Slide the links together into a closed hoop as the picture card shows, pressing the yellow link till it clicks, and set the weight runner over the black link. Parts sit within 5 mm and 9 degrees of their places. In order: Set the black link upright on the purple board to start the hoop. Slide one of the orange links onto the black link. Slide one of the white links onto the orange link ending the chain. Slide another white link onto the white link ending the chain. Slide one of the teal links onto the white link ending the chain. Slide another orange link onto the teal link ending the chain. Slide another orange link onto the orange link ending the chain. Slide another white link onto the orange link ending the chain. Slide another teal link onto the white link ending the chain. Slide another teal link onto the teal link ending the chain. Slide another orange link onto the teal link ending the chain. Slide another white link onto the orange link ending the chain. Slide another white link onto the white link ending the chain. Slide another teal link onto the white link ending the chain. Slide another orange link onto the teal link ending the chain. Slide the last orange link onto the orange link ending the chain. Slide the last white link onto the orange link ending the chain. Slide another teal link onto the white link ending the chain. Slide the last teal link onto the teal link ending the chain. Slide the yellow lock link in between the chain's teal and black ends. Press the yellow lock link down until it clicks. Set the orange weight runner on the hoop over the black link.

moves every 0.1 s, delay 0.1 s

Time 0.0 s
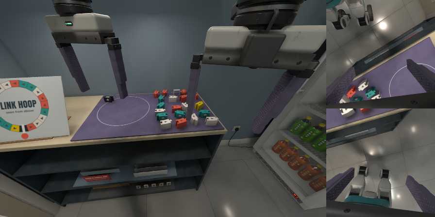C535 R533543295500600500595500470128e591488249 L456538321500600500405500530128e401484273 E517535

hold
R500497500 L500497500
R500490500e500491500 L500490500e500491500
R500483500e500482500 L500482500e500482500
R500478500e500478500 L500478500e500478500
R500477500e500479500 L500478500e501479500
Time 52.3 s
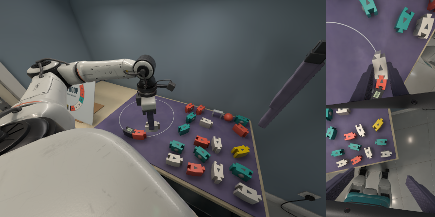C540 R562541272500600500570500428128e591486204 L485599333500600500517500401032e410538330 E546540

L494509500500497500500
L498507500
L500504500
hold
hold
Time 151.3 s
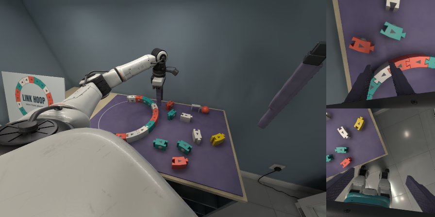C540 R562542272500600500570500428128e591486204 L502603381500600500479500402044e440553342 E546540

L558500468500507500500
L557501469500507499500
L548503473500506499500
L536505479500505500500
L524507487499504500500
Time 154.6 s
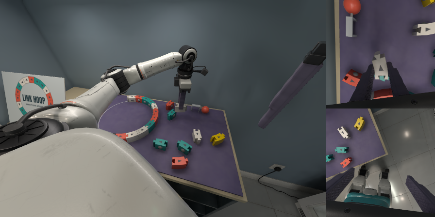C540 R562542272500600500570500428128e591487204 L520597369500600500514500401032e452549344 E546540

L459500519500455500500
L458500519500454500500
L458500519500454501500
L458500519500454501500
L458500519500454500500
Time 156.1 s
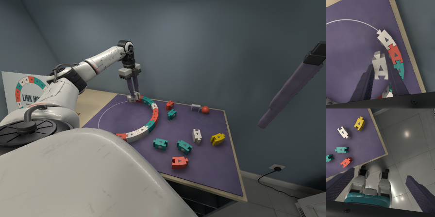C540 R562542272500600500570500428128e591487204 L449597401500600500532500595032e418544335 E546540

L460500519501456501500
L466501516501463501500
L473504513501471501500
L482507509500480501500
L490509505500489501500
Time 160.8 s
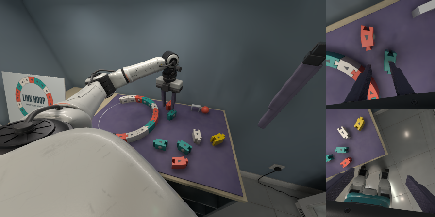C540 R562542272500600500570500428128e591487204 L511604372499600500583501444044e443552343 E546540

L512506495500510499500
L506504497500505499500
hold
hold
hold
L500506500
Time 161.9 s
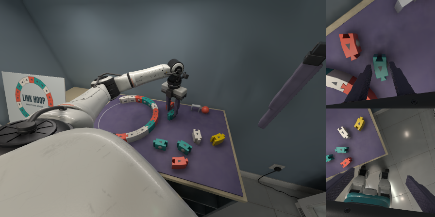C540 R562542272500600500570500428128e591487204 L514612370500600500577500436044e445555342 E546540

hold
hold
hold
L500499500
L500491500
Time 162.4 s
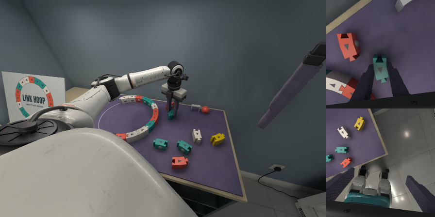C540 R562542272500600500570500428128e591487204 L514613370500600500577500436032e445555342 E546540

L500482500
L500475500
L499473500
L492475503
L483480506499501501500
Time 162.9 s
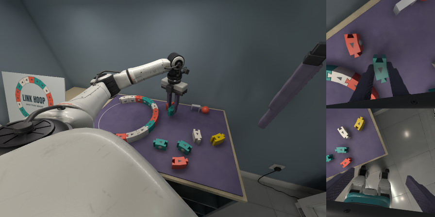C540 R562542272500600500570500428128e591487204 L513602370500600500577500436032e445551343 E546540

L470488511499502500500
L458495515500503500500
L447499518500503500500
L441500520500504500500
L439500521500504501500
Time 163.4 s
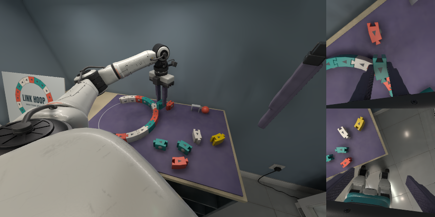C540 R562542272500600500570500428128e591487204 L491597378500600500574500432032e427547339 E546540

L438500522500503501500
L438499522500504500500
L438499521500504500500
L439500521500503501500
L439500522500504501500
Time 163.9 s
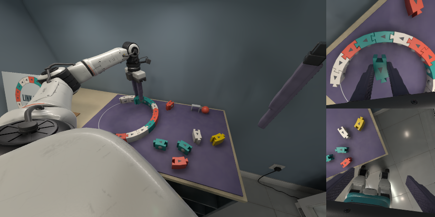C540 R562542272500600500570500428128e591487204 L457597390500600499568499427032e411542331 E546540

L439500522501504501500
L440500521501504501500
L449502518
L461504514501502500500
L474507510501502501500
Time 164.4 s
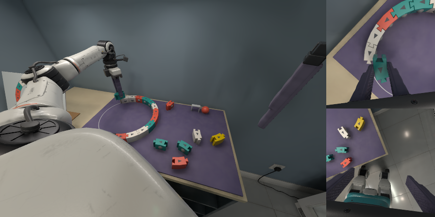C540 R562542272500600500570500428128e591487204 L425598401500600500564499423032e408541329 E546540

L485509506
L494509503500501501500
L498507501
hold
hold
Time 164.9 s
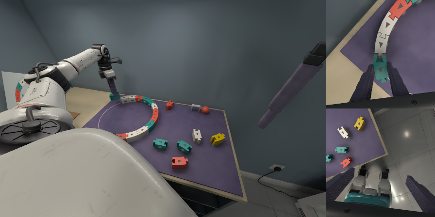C540 R562542272500600500570500428128e591487204 L419602403500600500562500422032e409541329 E546540

L501500499
hold
L500500500
hold
L501500499500499500500
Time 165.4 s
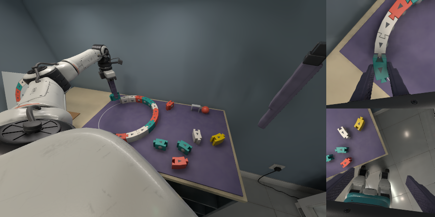C540 R562542272500600500570500428128e591487204 L419602403500600500562500422032e409541329 E546540

L502500498
L501501499500499500500
L500502500
L500504500
L500507500
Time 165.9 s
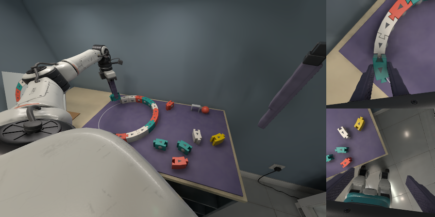C540 R562542272500600500570500428128e591487204 L420603403500600500563500423032e408541329 E546540

L500511500
L501515500
L501517500500501500500
L501516501
L501512501
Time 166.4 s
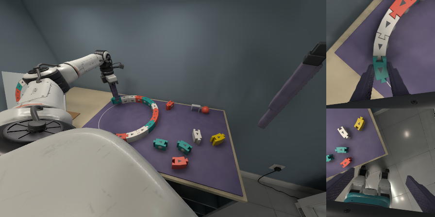C540 R562542272500600500570500428128e591487204 L420610403499600500563500422032e408542329 E546540

L501508500500500500512
hold
L500501500
hold
hold
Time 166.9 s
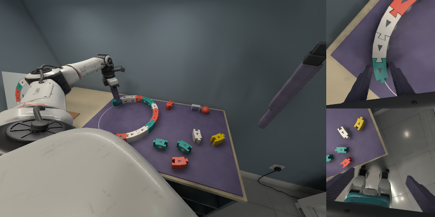C540 R562542272500600500570500428128e591487204 L420613403499600500563500422044e409543329 E546540

hold
L500492500
L502484500
L508480498
L516481495501499499500
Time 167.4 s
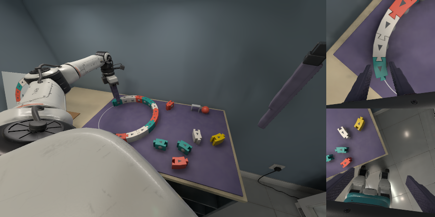C540 R562542272500600500570500428128e591487204 L422608403500600500563500422044e408542329 E546540

L528486492501498499500
L540491490500497499500
L551496490500496499500
L557499490501495498500
L559500491501495498500
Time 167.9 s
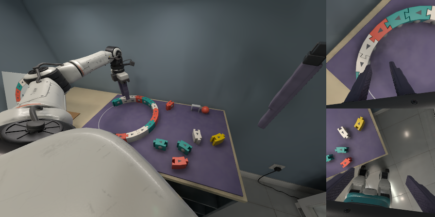C540 R562542272500600500570500428128e591487204 L445603398501600502568501427044e409542330 E546540

L560500492501495498500e519506513
L560501492501495498500
L560500493501495498500
L560500495501495498500
L560500496502496498500
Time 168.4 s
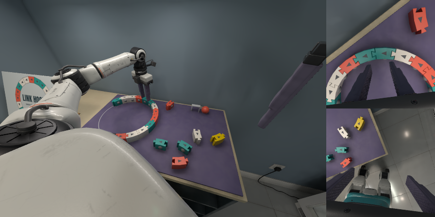C540 R562542272500600500570500428128e591486204 L479603394504600505575500434044e424547338 E546540

L560500497502496499500
L558501498501495499500
L549503499501496499500
L538506500501497499500
L526506501501498499500
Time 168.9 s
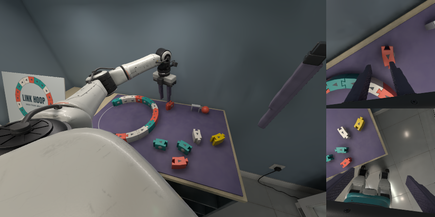C540 R562542272500600500570500428128e591486204 L507604393505600507580500440044e445550343 E546540

L515506501501499499500
L507504501
hold
hold
hold
L500506500
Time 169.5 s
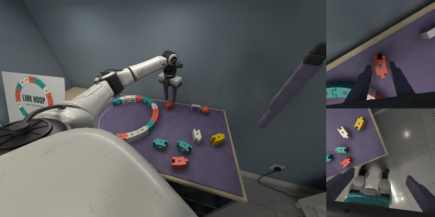C540 R562542272500600500570500428128e591487204 L512606393506600508580500441044e449551343 E546540

L500512501
L500514501
L500513500
L500509500
L500505500500499499477
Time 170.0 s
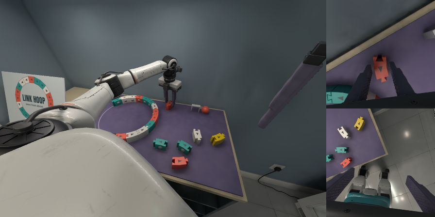C540 R562542272500600500570500428128e591487204 L512612393505600508580500441044e449553343 E546540

hold
L500501500500500500500
hold
hold
hold
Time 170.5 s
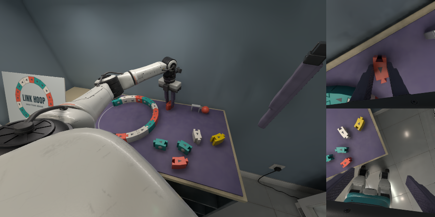C540 R562542272500600500570500428128e591487204 L512613393506600508581500441032e448554343 E546540

L500499500
L500491500
L500482500
L500475500
L499472500
L492475500
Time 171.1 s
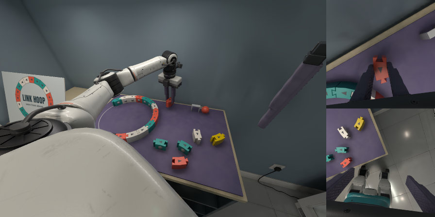C540 R562542272500600500570500428128e591487204 L512603393506599508581500441032e449550344 E546540

L482481500
L467488500
L454495500
L444499500500499500500
L438500500
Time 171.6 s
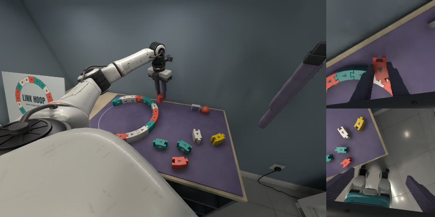C540 R562542272500600500570500428128e591487204 L491597393506599509581500442032e431547340 E546540

L435500500
L434500499499499500500
L435499500
L435499500
L435500500500499501500
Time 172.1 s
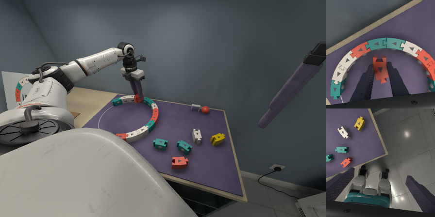C540 R562542272500600500570500428128e591487204 L455597393506599508582500442032e406540327 E546540

L435500500
L434500500
L436500500500499500500e481491479
L446502499e487495485
L458504499
